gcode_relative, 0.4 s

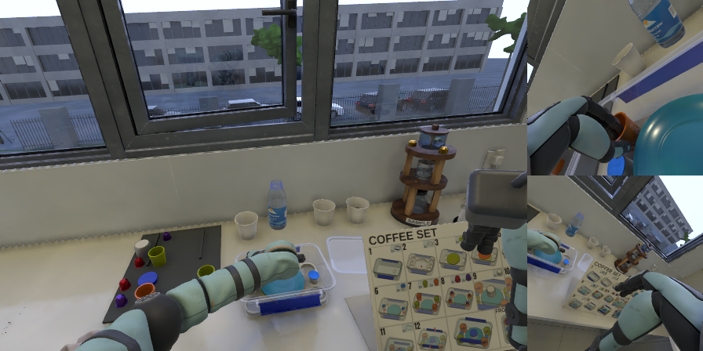R 363 -79 1212, 0 -1 -100, 100 0 0, 81, tips 13 -10 103, 18 89 104, 3 90 105. L 642 293 806, 9 18 -98, -48 -86 -20, 12, tips 13 -27 104, 18 -51 105, 3 -52 105. Base. Camera 154 36 1392, 83 36 -43, 38 -92 -5

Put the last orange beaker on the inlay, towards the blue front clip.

T2 G91 G1 X0.2 Y-0.1 Z3.6 A0.0 B0.0 C0.0 S18.0
